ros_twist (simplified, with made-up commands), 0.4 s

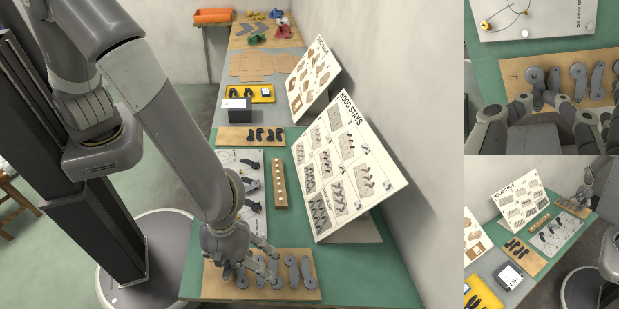R 339 -408 865, 2 -1 -100, 89 -45 2, 0, tips 0 -13 176, 30 113 167, 0 10 178, -30 110 167. Base. Camera 307 -674 1485, 16 71 -68, 96 -27 -6

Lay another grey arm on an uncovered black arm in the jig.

twist: {linear: {x: 0.087, y: 0.125, z: 0.056}, angular: {x: -0.01, y: -0.01, z: -0.88}}
gripper: {position: 0.000}
thumb: {thumb_x: 0.000, thumb_y: 0.000, thumb_z: 0.000}
index: {index_x: 0.000, index_y: -0.005, index_z: 0.001}
middle: {middle_x: 0.000, middle_y: 0.000, middle_z: 0.000}
ring: {ring_x: 0.000, ring_y: 0.000, ring_z: 0.000}
cmd_vel: {linear: {x: 0.000, y: 0.000}, angular: {z: 0.000}}
